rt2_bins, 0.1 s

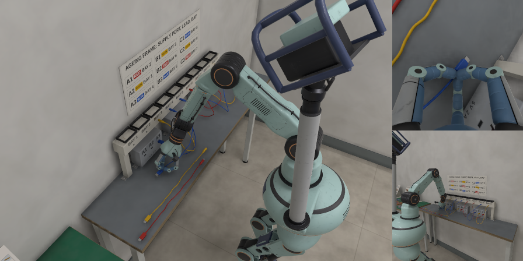R 503 168 28, 18 50 -85, 96 11 27, 1, tips 0 -11 131, 6 3 130, -8 5 132. Base. Camera -101 924 1178, 36 -63 -69, -87 -49 0

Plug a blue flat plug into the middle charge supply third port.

0 128 128 128 128 128 128 255 128 128 128 127 127 127 129 128 127 128 128 128
